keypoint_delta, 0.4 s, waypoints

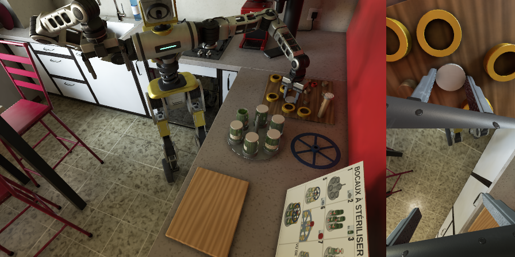R -335 427 711, 0 100 0, 96 0 27, 110. L 424 810 931, 0 100 0, -66 0 75, 51. Base. Camera 1725, -7 73 68, 99 10 0

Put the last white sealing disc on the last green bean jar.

R500500500 L458441475509500489491499509 B500500500
